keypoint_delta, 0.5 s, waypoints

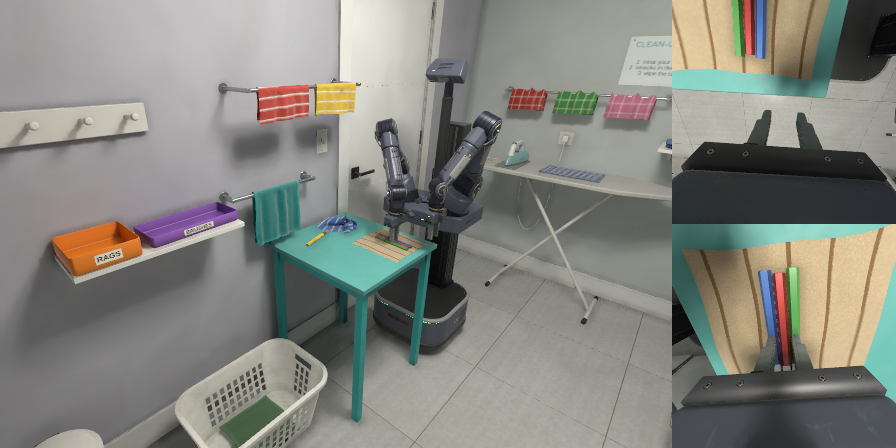R 280 769 1597, 0 100 0, -70 0 -71, 22. L 440 718 1524, 0 100 0, 70 0 71, 36. Base. Camera 796, 0 40 92, 100 -1 0

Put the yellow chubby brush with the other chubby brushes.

R447461506512500492489500508 L500500500 B500500500
